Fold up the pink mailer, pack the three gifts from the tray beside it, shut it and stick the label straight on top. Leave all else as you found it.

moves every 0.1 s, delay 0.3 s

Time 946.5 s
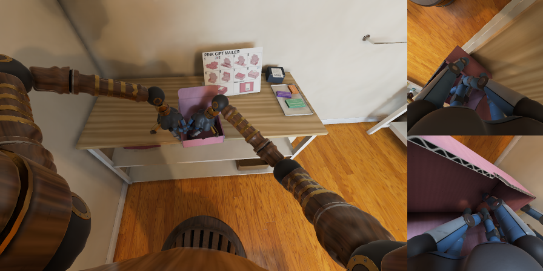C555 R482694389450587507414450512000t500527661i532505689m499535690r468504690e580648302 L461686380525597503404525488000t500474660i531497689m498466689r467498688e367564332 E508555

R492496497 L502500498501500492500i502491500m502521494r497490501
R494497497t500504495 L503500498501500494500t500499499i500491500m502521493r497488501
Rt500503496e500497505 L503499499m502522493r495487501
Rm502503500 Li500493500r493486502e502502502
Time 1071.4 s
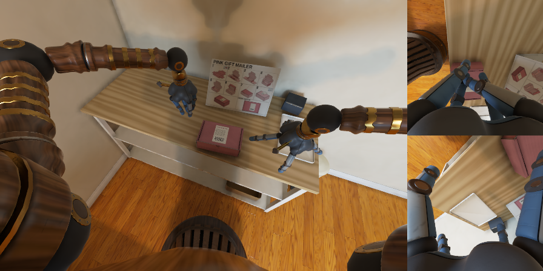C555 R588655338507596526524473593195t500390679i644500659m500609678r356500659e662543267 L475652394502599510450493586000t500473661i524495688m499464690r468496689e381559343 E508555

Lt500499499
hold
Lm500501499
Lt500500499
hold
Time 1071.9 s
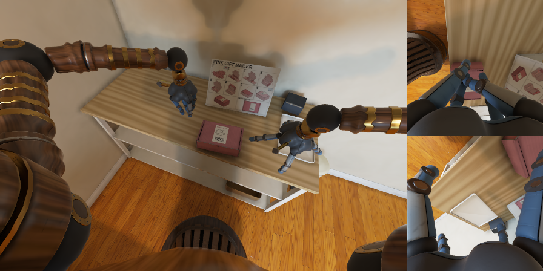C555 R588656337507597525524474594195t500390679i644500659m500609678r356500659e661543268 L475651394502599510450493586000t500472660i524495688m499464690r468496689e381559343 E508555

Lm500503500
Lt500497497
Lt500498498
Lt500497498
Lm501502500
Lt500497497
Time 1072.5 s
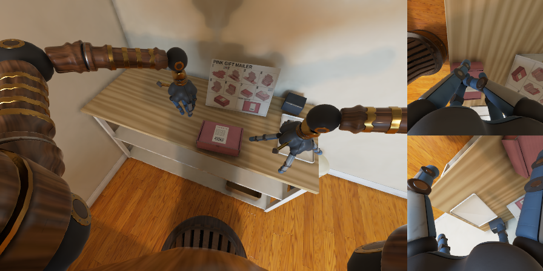C555 R588656337507597525524474594195t500390679i644500659m500609678r356500659e661543268 L475651394502599510450493586000t500472660i524495688m499464690r468496689e381559343 E508555

Lt500499500
Lm500504499
hold
Lt500498498
Lt500499499m500503499
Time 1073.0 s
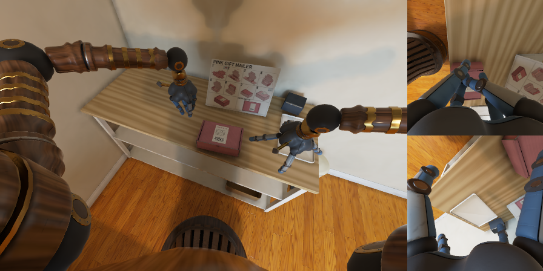C555 R588656337507597525524474594195t500390679i644500659m500609678r356500659e661543268 L475651394502599510450493586000t500472661i524495688m499463691r468496689e381559343 E508555

Lt500499499m500502499
hold
hold
Lm500503499
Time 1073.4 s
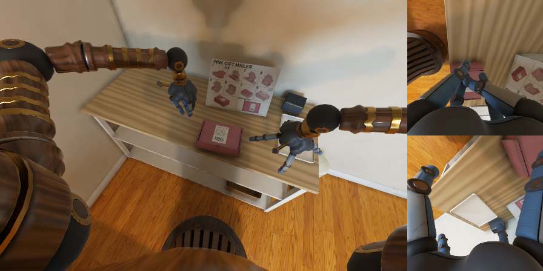C555 R588656337507597525524474594195t500390679i644500659m500609678r356500659e661543268 L475651394502599510450493586000t500472660i524495688m499464690r468496689e381559343 E508555

hold
Lm500503500
hold
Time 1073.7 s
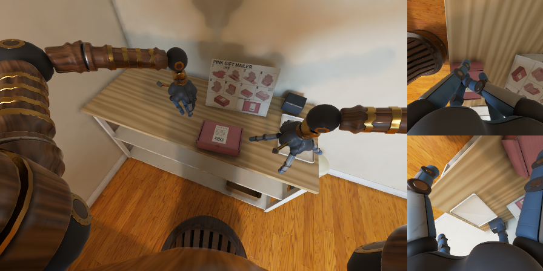C555 R588656337507597525524474594195t500390679i644500659m500609678r356500659e661543268 L475651394502599510450493586000t500471660i524495688m499464690r468496689e381559343 E508555

hold
Lt500499499m500502500
hold
hold
Lm500504499
hold
Lt500499499
Lm500502499
hold
hold
Lm500499500
Lm500498500
hold
Lt500499499m500501501
Lm500506500
Lt500499499
Lm500506499
Lm500505499
hold
Lt500499499
hold
hold
Lt500499499
Lt500500499m500504498
hold
hold
Lt500498498m500501499
Lt500499499
Lm500501500
Lt500499499
hold
hold
Lt500498499
hold
Lt500497498
Lt500499499
hold
hold
Lt500499499
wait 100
done
